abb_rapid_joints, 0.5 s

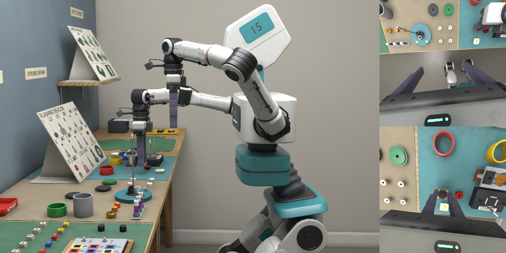R joints 102 8 -93 67 -78 93 -113, 521 -18 52, -1 0 -100, -14 -99 0, 33. L joints 147 36 -117 95 -46 98 -129, 397 193 242, 0 0 -100, 0 -100 0, 128. Torso joints 208. Base. Camera 414 1798 476, -5 -99 -15, -100 5 0
T_ROB_R: MoveAbsJ [101.7,8.0,-93.4,67.4,-78.2,93.2,-112.6], vmax, fine, tool0;
T_ROB_R: g_MoveTo 33.1;
T_ROB_L: MoveAbsJ [147.3,36.5,-117.0,94.8,-45.7,98.2,-129.4], vmax, fine, tool0;
T_ROB_L: g_MoveTo 128.0;
Set_torso [208.0];
Set_base [0.0,0.0,0.0];

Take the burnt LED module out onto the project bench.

T_ROB_R: MoveAbsJ [98.3,6.7,-94.9,66.9,-80.6,89.6,-112.0], vmax, fine, tool0;
T_ROB_R: g_MoveTo 0.5;
T_ROB_L: MoveAbsJ [147.2,36.5,-117.0,94.7,-45.7,98.2,-129.5], vmax, fine, tool0;
